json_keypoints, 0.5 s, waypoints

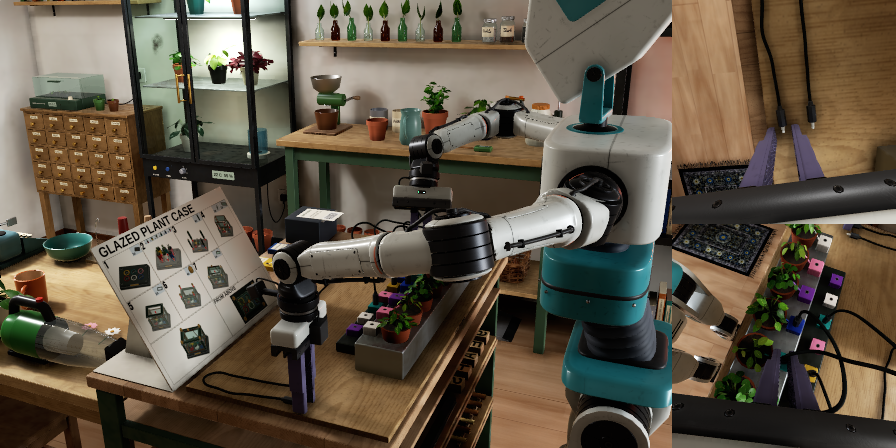R 412 0 115, -10 46 -88, 98 21 0, 12. L 461 462 26, 0 -1 -100, 7 -100 1, 24. Base. Camera -56 1386 721, 41 -85 -33, -90 -43 -3
{"right": {"points": [424.2, -55.5, 220.8, 397.1, -3.6, 114.9, 427.9, 3.1, 115.0]}, "left": {"points": [461.3, 463.3, 145.5, 462.3, 440.6, 25.7, 459.4, 484.3, 25.4]}, "base": [0.0, 0.0, 0.000]}

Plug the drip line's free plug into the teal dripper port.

{"right": {"points": [424.3, -54.2, 220.4, 402.7, -2.2, 114.0, 422.3, 2.1, 114.0]}, "left": {"points": [461.3, 463.7, 145.4, 462.4, 441.0, 25.5, 459.4, 484.7, 25.2]}, "base": [0.0, -0.1, 0.000]}
